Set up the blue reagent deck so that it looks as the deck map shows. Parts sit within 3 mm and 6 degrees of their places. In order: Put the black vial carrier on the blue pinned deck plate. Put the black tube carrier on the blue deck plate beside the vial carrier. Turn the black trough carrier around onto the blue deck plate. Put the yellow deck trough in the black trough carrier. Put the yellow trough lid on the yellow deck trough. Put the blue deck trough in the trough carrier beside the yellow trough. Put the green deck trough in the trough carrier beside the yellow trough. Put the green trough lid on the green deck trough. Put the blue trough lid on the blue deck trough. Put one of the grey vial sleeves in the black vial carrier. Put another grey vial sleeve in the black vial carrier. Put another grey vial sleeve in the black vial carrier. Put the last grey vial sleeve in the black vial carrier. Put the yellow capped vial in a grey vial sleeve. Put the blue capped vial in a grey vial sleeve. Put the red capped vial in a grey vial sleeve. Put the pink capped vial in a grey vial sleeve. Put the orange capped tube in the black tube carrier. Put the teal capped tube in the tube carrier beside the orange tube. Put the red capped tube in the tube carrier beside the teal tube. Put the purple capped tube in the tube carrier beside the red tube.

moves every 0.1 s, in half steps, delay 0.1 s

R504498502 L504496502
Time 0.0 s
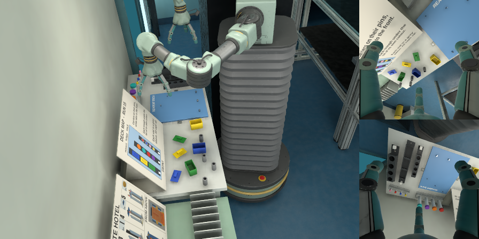C543 R483706633500600500484500401142t500418647i571541647m429541647e498624698 L449717541500600500516500599142t500582647i571459647m429459647e501669494

B500502503
B500508511
B501517522
B501527534
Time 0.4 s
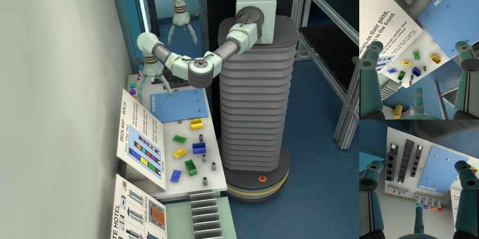C543 R482706631500600500486500401142t500418647i571541647m429541647e497624696 L450717538500600500514500599142t500582647i571459647m429459647e502669493

L501502489 B500535545
B500543555
B500549563
B499555570
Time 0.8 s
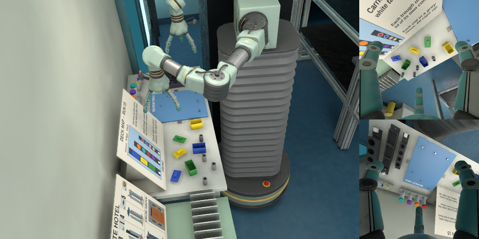C543 R479706603501600500499500400142t500418647i571541647m429541647e487624673 L459717507500600500501500600142t500582647i571459647m429459647e515669472

B498559576
B498562580
B499563582
B498563582
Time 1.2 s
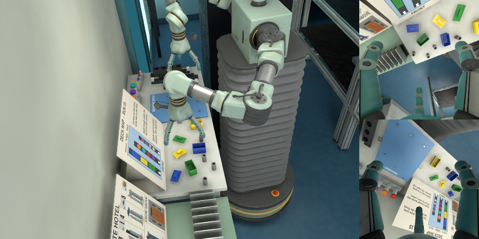C543 R482706559500600500520500402142t500418647i571541647m429541647e475624631 L483717461500600500480500598142t500582647i571459647m429459647e544669439

B498562581
B498560578
B500556573
B500551566
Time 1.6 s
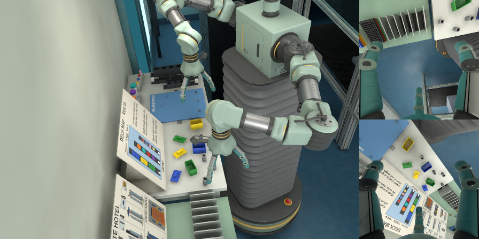C543 R495706514500600501541501409142t500418647i571541647m429541647e472624583 L518717419500600501459500591142t500582647i571459647m429459647e582669412

B500545558
B500537548
B500529538
B500520526
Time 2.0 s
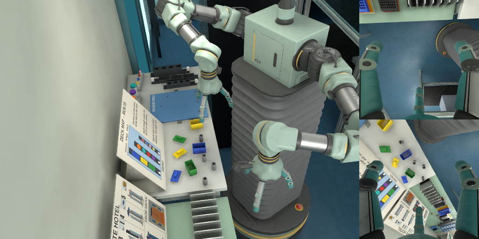C543 R510706486500600501555501416142t500418647i571541647m429541647e476624548 L547717395500600501445499584142t500582647i571459647m429459647e613669397

B500512515
hold
hold
hold
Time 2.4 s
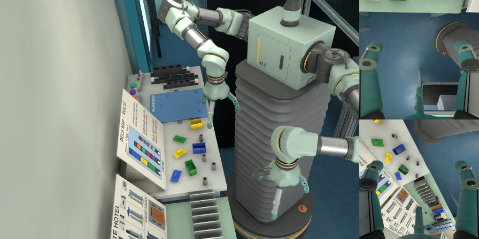C543 R514706480500600501558501419142t500418647i571541647m429541647e479624537 L555717391500600500442500582142t500582647i571459647m429459647e624669393

hold
hold
hold
hold
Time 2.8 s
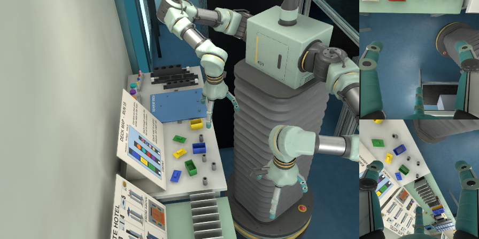C543 R513706480500600501558500418142t500418647i571541647m429541647e479624537 L554717391500600500442500582142t500582647i571459647m429459647e624669394

hold
hold
hold
hold
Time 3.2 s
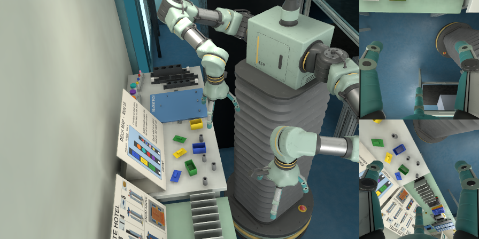C543 R514706480500600500558500418142t500418647i571541647m429541647e479624537 L554717391500600500442500582142t500582647i571459647m429459647e624669393

hold
R495498515t500508500i493496500m507496500
R487498533500502500500t500512500i490494500m510494500
R471498565500504500500t500511500i491495500m509495500
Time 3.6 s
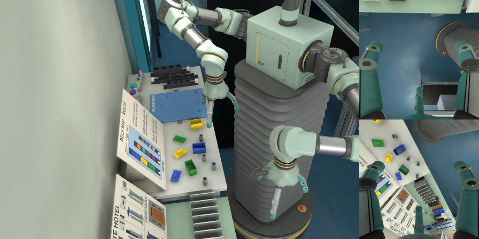C543 R513706481500600501558500418137t500423647i566538647m434538647e479624537 L554717391500600500442500582142t500582647i571459647m429459647e624669394

R460496591500506500500t500508499i491495499m509495499
R453496612500506500500t500506500i491495500m509495500
R451498622500508500500t500505500i491495500m509495500
R455498627500510500500t500506500i490494500m510494500
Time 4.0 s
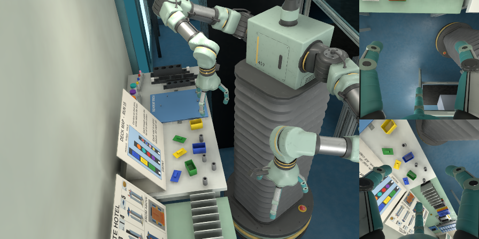C543 R506706496500600500555500417111t500435647i554531647m446531647e474624551 L554717391500600500442500582142t500582647i571459647m429459647e624669394

R456498626500512500500t500507500i490494500m510494500
R461498627500514500500t500508500i490494500m510494500
R461498627500514500500t500508500i490494500m510494500
R464498628502516499500t500508500i490494500m510494500
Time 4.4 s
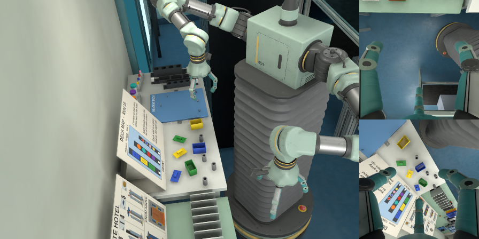C543 R499706518500600499549499413087t500443647i542524647m458524647e470625576 L554717391500600500442500582142t500582647i571459647m429459647e624669394

R464498630503516501500t500508500i491495500m509495500
R464498630503516501500t500508500i495497500m505497500
R464498630501516502500t500511500i497498500m503498500
R467498631502516499500t500503500i496498499m504498499
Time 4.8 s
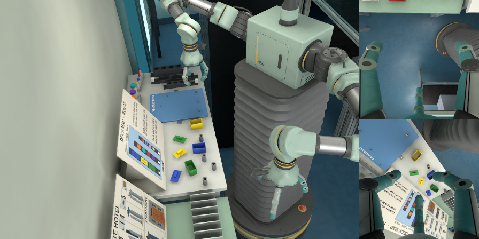C543 R492706541500600500540500408066t500454647i533519647m467519647e473631604 L554717391500600500442500582142t500582647i571459647m429459647e624669394

R469498630502514499500t500512497i483490494m517490494
R470506627502514499500t500505500i500501500m500500499e566610631
R468518624503514501500t500511498i492495497m509495497e568630615
R471540618503514501500t500499501i508505502m492505502
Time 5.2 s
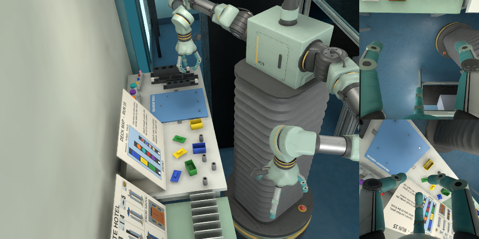C543 R487707563501600499532499405047t500464646i526515645m474515644e484647632 L554717391500600500442500582142t500582647i571459647m429459647e624669394

R472560611503514501500m493504502
R475576602503512501500
R477584597503512501500
R478588594503512501500
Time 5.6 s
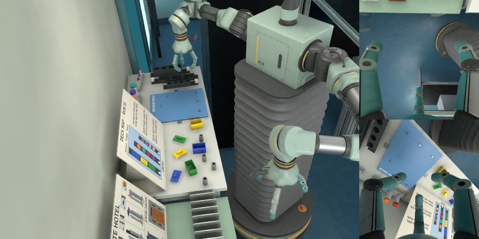C543 R482718582501600499524499403057t500463646i531518646m468518646e500671648 L554717391500600500442500582142t500582647i571459647m429459647e624669393

R478590594503512501500
R478592592503510501500
R480592591503510501500e582582513
R477590590501510502500e578588502
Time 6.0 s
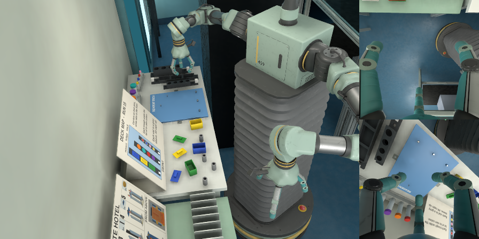C543 R478734599501600500518499402058t500463646i532519646m468519646e516686655 L554717391500600500442500582142t500582647i571459647m429459647e624669393

R477590590501508502500e572592492
R477590590501508502500e564592482
R477590590501506502500e553592471
R475588591501506502500e543592462
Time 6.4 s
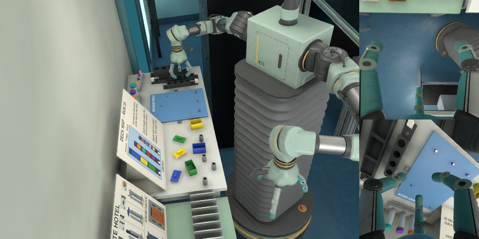C543 R474751615501600499512499401058t500463646i532519646m468519646e530702654 L554717391500600500442500582142t500582647i571459647m429459647e624669393

R476586587501504502500e530584456
R481574572503504501500e519560467
R487554554e508530482
R493528531e502508495
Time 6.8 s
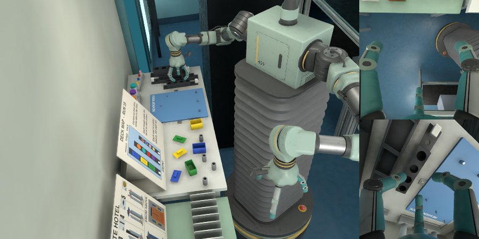C543 R470766629501600499510499400058t500463646i532519646m468519646e536717647 L554717391500600500442500582142t500582647i571459647m429459647e624669393

hold
hold
hold
hold
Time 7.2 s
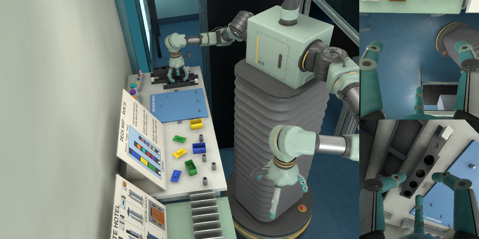C543 R469768632500600500509500400058t500463646i532519646m468519646e537718646 L554717391500600500442500582142t500582647i571459647m429459647e624669393

hold
R501496502
R501494502
hold
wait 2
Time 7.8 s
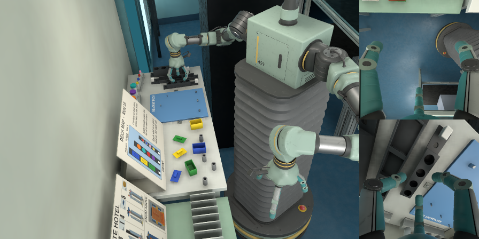C543 R469768632500600500509500400058t500463646i532519646m468519646e537718647 L554717391500600500442500582142t500582647i571459647m429459647e624669393

R503498497498500501500
R503502492
R505514492
R504526494
R503536497
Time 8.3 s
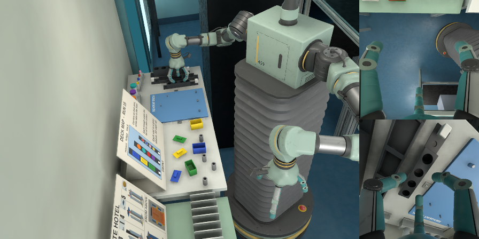C543 R469769631500600499509499400058t500463646i532519646m468519646e537718646 L554717391500600500442500582142t500582647i571459647m429459647e624669393

R502540499e502510493
R502534499
R503522503
R503510501
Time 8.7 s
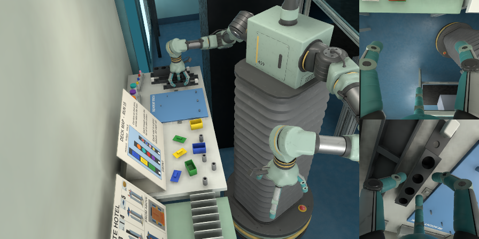C543 R469776630500600499509499400058t500463646i532519646m468519646e538721645 L554717391500600500442500582142t500582647i571459647m429459647e624669393

hold
hold
hold
Rt500504500i497498500m503498500
Rt500511500i491494500m510494500
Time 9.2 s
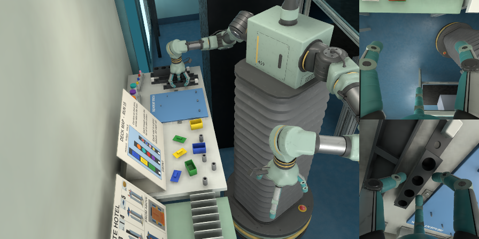C543 R469777630500600500509499400058t500463646i532518646m468518646e538722644 L554717391500600500442500582142t500582647i571459647m429459647e624669393

Rt500511500i491494500
Rt500502500i496498500m504498500
Rt500502498i498499498m502498498
Rt500507496i493495496m508494496
R503496501t500512495i488492494m512491494
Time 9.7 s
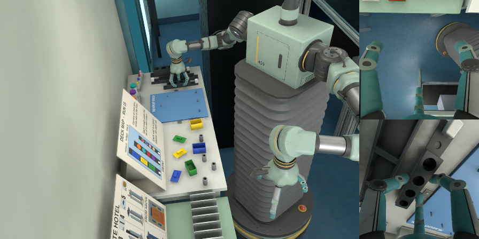C543 R469777630500600499509499400043t500469647i525515646m475515646e538722644 L554717391500600500442500582142t500582647i571459647m429459647e624669393

R502482499i490492496
R503466492t500514496i491491496m509492496
R506442472i494492498m507491497e486460525
R511428446t500515495i495491497m506491497e479450529
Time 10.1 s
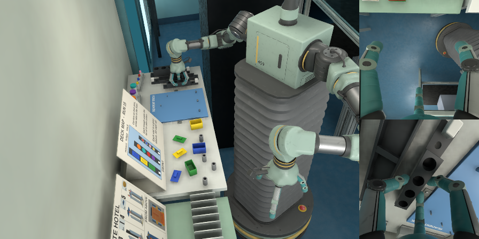C543 R469775630500600499509499400035t500470646i519513644m481513644e538720645 L554717391500600500442500582142t500582647i571459647m429459647e624669393

R516436414500502500500m505491497e468454523
R522458395e458464514
R522482397t500514495i495490497m505490497e458480501
R520492417e472522478
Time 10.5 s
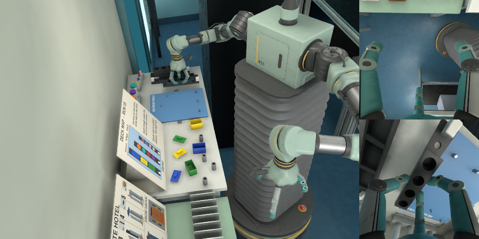C543 R472765617500600500509500400035t500470646i519513644m481513644e534712649 L554717391500600500442500582142t500582647i571459647m429459647e624669393

R513500450i496489497m504489497e490556459
R507508474e506576448
R503520492e511568451
R501526497e513556456
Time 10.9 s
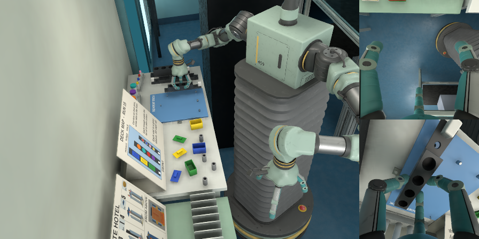C543 R474765606500600500508500400035t500470646i519512645m480513645e532719644 L554717391500600500442500582142t500582647i571459647m429459647e624669393

R503522501i497490497m503489497e507536469
hold
hold
Rt500514495i491494495m510494495
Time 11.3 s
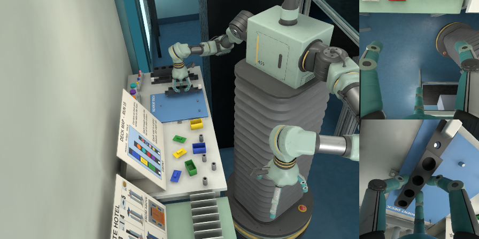C543 R474769605500600499508499400035t500470646i519512645m480512645e534727638 L554717391500600500442500582142t500582647i571459647m429459647e624669393

hold
hold
hold
Rt500514495i494492497m505492497
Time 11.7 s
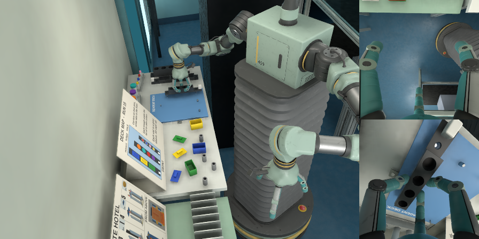C543 R474769605500600499508499400032t500470646i517513643m484513643e534727638 L554717391500600500442500582142t500582647i571459647m429459647e624669393

hold
hold
R503498501502500499500e496508491
R501500502506500500500e496522478
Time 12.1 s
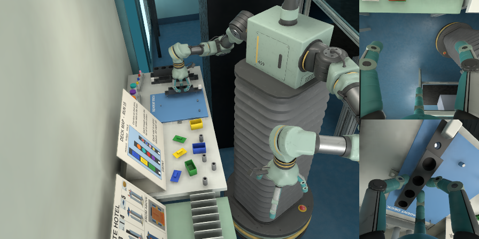C543 R474769605500600500508500400032t500470646i516513644m484513643e534727638 L554717391500600500442500582142t500582647i571459647m429459647e624669393

R501500502508502499500e493534464
R500500500508502499500e492538458
R500502500508500499500e494532462
R500506500
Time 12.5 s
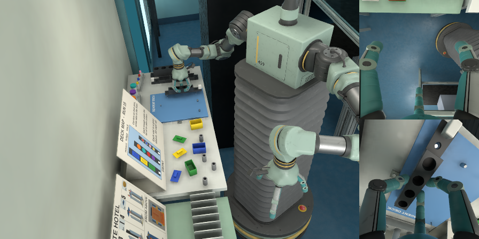C543 R474770606501600503508503400032t500470646i516513644m484513643e533732633 L554717391500600500442500582142t500582647i571459647m429459647e624669393

R500508500502500499500
R503510501
R501508502
R501508502
